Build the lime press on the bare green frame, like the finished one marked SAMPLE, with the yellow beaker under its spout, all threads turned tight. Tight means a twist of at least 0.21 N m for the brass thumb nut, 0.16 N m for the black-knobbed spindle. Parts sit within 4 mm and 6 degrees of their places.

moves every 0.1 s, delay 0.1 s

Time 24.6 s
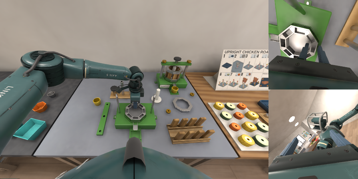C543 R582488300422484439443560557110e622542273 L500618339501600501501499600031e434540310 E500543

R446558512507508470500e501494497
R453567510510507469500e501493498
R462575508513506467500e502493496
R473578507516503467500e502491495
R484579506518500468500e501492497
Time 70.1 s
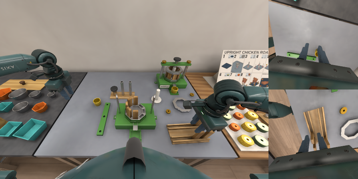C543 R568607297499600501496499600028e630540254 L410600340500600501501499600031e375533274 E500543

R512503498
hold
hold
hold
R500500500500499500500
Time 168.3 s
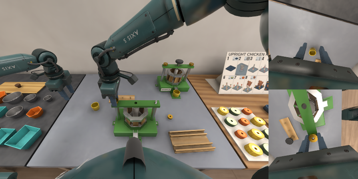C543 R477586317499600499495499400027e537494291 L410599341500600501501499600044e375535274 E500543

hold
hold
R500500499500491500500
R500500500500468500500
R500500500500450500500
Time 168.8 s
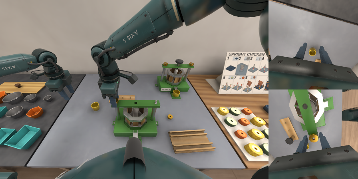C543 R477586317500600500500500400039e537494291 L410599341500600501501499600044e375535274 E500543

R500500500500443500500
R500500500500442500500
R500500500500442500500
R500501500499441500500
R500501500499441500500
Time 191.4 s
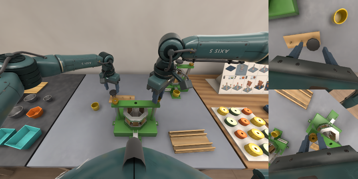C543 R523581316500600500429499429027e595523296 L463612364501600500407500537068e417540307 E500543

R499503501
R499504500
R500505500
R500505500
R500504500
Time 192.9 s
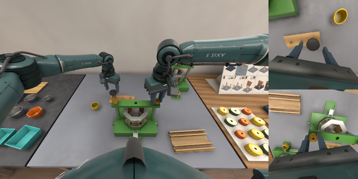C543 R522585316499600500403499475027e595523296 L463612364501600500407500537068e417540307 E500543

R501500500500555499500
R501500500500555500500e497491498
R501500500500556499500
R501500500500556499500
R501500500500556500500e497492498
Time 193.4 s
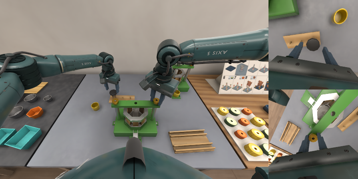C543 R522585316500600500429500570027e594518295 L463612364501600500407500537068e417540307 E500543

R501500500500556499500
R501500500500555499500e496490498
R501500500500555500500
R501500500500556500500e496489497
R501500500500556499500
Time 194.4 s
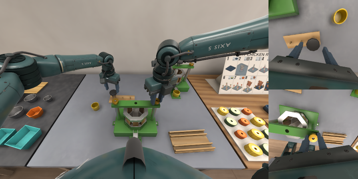C543 R522585316500600500595500530027e590507293 L463612364501600500407500537068e417540307 E500543

R501500500500555500500
R501500500499555499500
R501500500500556500500
R501500500500556500500e489483494
R501500500500555499500
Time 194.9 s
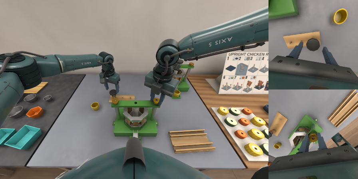C543 R522585316499600500574500433027e587501290 L463612364501600500407500537068e417540307 E500543

R501500500500552499500
R501500500500533500500
hold
hold
hold
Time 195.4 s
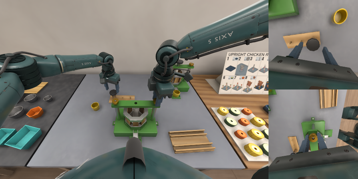C543 R522585316499600500514500401027e582495288 L463612364501600500407500537068e417540307 E500543

R501500500500500500512
hold
hold
hold
R499500500500487499500
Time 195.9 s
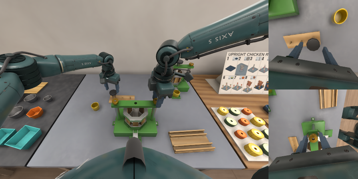C543 R523585316499600500513500401039e582495288 L463612364501600500407500537068e417540307 E500543

R499500500500465500500
R500500500499449500500
R501500500499444500500
R500500500500444500500
R500500500500444500500e507512504
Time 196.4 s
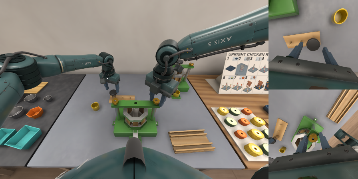C543 R523585316500600499578499437039e586500290 L463612364501600500407500537068e417540307 E500543

R500500500500444500500
R499500500500443501500
R500500500500443501500
R500500500500444500500e505510503
R500500500500444500500
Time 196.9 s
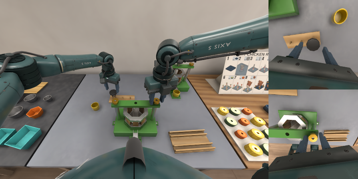C543 R523585316500600499593500536039e590508293 L463612364501600500407500537068e417540307 E500543

R500500500500444500500
R500501500500443500500
R500501500500443500500e503509503
R500500500500444500500
R500499500499444500500
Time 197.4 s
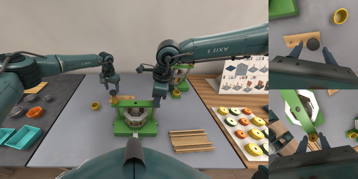C543 R523585316500600500516500599039e592514294 L463612364501600500407500537068e417540307 E500543

R500500500499444500500e503509502
R500500500500444501500
R500500499500443500500
R500500500500443500500e501507502
R500501501500444500500
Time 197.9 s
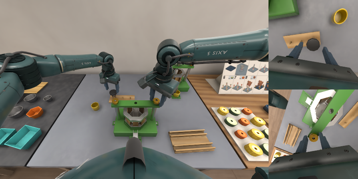C543 R523585316500600500422500563039e594519296 L463612364501600500407500537068e417540307 E500543

R500500500500444500500
R500500499500444500500e500507502
R500500500500444500500
R500500500500456500461
R500501500499478500500
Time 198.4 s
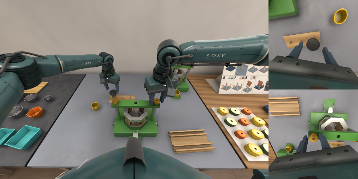C543 R523585316500600500406500467039e595523296 L463612364501600500407500537068e417540307 E500543

hold
hold
hold
hold
hold
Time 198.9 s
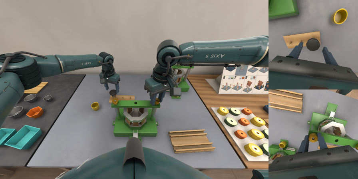C543 R522585316500600499410499456029e595524297 L463612364501600500407500537068e417540307 E500543

hold
R500500500500513500500
R500500500500536500500e500493498
R500500500501552500500
R501500500501558499500
R501500500500559500500e498491498
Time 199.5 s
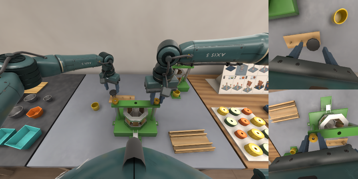C543 R522585316500600500400500500029e595522296 L463612364501600500407500537068e417540307 E500543

R501500500500559500500
R501500500500558499500
R501500500500559500500e497491498
R501500500500559500500
R501500500500558499500e497488497
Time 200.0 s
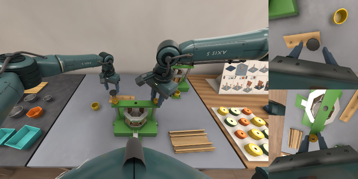C543 R522586316499600500453500589029e594517295 L463612364501600500407500537068e417540307 E500543

R501500500500558499500
R501500500500559499500
R501500500500559500500e497488496
R501500499500559500500
R501500499500559500500
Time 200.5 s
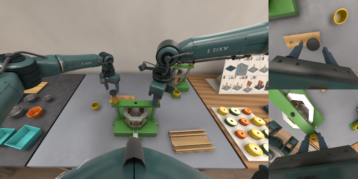C543 R522585316500600500556500583029e592512294 L463612364501600500407500537068e417540307 E500543

R501500499500559500500e495487496
R501500499500559499500
R501500499499559499500
R501500499499558500500e493486495
R501500499500558500500
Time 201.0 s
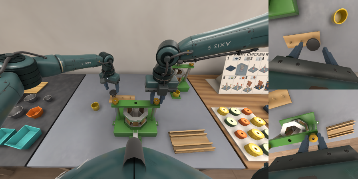C543 R522586316500600500599500488029e589505292 L463612364501600500407500537068e417540307 E500543

R501500499500559499500
R501500499500558499500
R500499499500558500500
R500499499500558500500e487482492
R500499499500546499500
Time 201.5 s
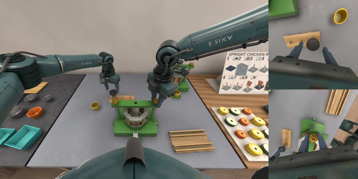C543 R522586316499600500536500407029e585498289 L463612364501600500407500537068e417540307 E500543

R500499500500523499500
hold
hold
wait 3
R500498500
hold
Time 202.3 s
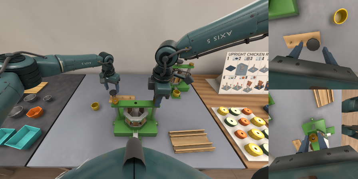C543 R522586316500600500495500400029e581494287 L463612364501600500407500537068e417540307 E500543

hold
R500498500500500500510
hold
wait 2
R500501500499487500500
R500501500499464500500
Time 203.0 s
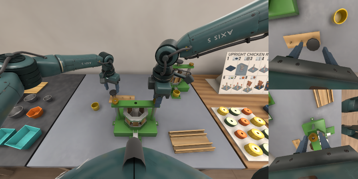C543 R522585316500600500495500400039e581493287 L463612364501600500407500537068e417540307 E500543

R501501500500447500500
R501500500500442501500
R500500499500441501500
R500500500500442500500
R500500500500442500500e505512505
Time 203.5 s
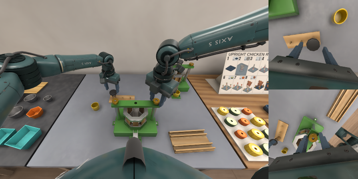C543 R523585316499600499575500434039e587502290 L463612364501600500407500537068e417540307 E500543

R500500500500442500500
R500500500500441500500
R500501500500441500500
R500500500500441500500e505511503
R500500500500441500500
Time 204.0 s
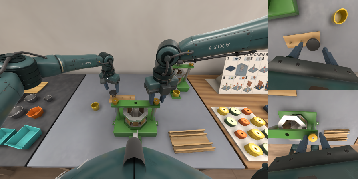C543 R523585316500600500594500535039e591509293 L463612364501600500407500537068e417540307 E500543

R499500500500442500500
R500501500499441500500e503510503
R500500500499442500500
R500500500500442501500
R500500500500441501500
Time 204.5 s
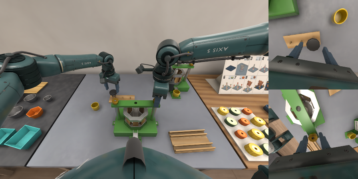C543 R523585316500600499513501599039e593514295 L463612364501600500407500537068e417540307 E500543

R500500500500441500500e502507502
R500500500500441500500
R500500500500441500500
R500500500500442500500e501508502
R500500500500442500500
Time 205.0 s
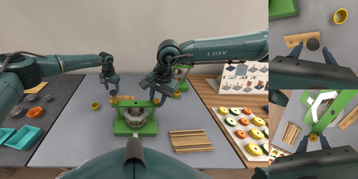C543 R523585316500600500418500557039e594520296 L463612364501600500407500537068e417540307 E500543

R499500500500441500500
R500500500500441500500e501505501
R500500500500442500500
R500500500500441500500
R500500500500454500461
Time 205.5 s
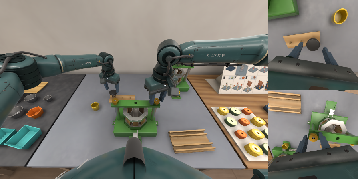C543 R523585316499600500411500454039e595523297 L463612364501600500407500537068e417540307 E500543

R500500500500478500500
R500500500500494500500
hold
hold
hold
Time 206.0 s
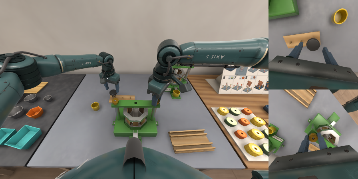C543 R523585316499600500438499422029e595526297 L463612364501600500407500537068e417540307 E500543

R500500500500513499500
R500500500500537499500e499492499
R500500500500553500500
R500500500500558500500
R500500500500559500500e499492498
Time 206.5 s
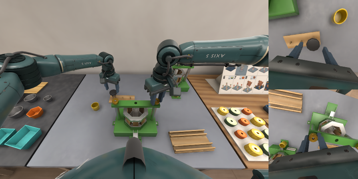C543 R522585316500600500405499467029e595523297 L463612364501600500407500537068e417540307 E500543

R501500500500559500500
R501500500500559499500
R501500500500558499500e499491498
R501500500500558500500
R501500500500559499500e497490498
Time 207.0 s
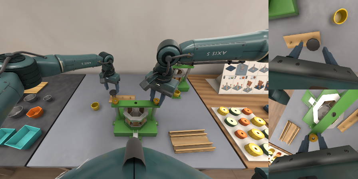C543 R522585316499600500427500568029e594519296 L463612364501600500407500537068e417540307 E500543

R501500500500559499500
R501500500500559500500e498489497
R501500500500559500500
R501500500500558499500
R501500500500558499500e496489497
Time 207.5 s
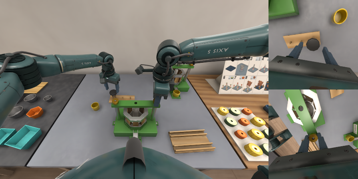C543 R522585316499600500527500596029e593514295 L463612364501600500407500537068e417540307 E500543

R501500500500559499500
R501500500500559499500
R501500500500559500500e495487496
R501500499500559500500
R501500499500558499500
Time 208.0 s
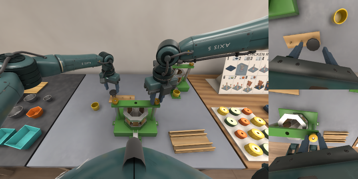C543 R522585317500600500598500520029e591509293 L463612364501600500407500537068e417540307 E500543

R501500499500558499500e492486496
R501500499500559500500
R501500499500559500500
R501500499500559499500e489483494
R501500499500558499500
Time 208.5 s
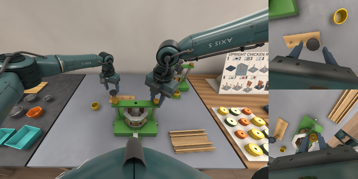C543 R522585316499600500564500423029e587502291 L463612364501600500407500537068e417540307 E500543

R500500500499559500500
R500500500499546500500
R501500500500523500500
hold
hold
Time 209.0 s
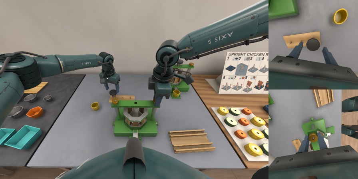C543 R523586316499600500494500400029e583495288 L463612364501600500407500537068e417540307 E500543

hold
R500500500500500499510
hold
R500500500
hold
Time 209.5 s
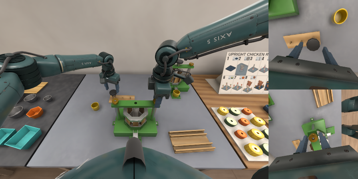C543 R522586316500600500494500400039e582495288 L463612364501600500407500537068e417540307 E500543

R500500500500487501500
R500500500500463501500
R500500500500447500500e509513506
R500500500500442500500
R500500500500442500500
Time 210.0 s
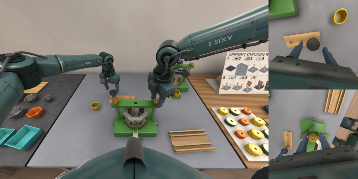C543 R522586316500600500549500413039e585499289 L463612364501600500407500537068e417540307 E500543

R500500500500442500500
R500500500500441500500
R500500500500442500500e505512504
R500501500500441500500
R500501500500441500500
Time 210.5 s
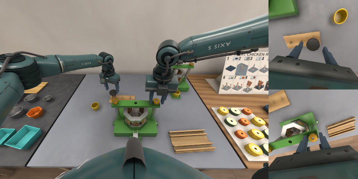C543 R523585316500600500600500502039e590506292 L463612364501600500407500537068e417540307 E500543

R500500500500441500500e504510503
R500500500500442500500
R499500500500442500500
R500500500499442500500
R500500500499441500500e504508502
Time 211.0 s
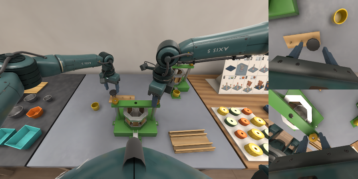C543 R522586316500600500544500590039e592513294 L463612364501600500407500537068e417540307 E500543

R500500500500441501500
R500500500500441500500
R500500500500442500500
R500500500500442500500e502508502
R500500500500442500500
